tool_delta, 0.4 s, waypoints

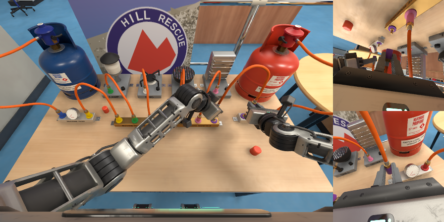R 358 446 349, 15 44 89, 99 0 -16, 17. L 193 434 326, 63 69 34, -47 0 88, 17. Base. Head 0 54. Camera 1323, 0 81 58, 100 0 0

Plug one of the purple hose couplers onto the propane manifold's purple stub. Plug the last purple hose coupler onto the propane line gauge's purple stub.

R464514534491509504483 L519500556497491498483 B500500500
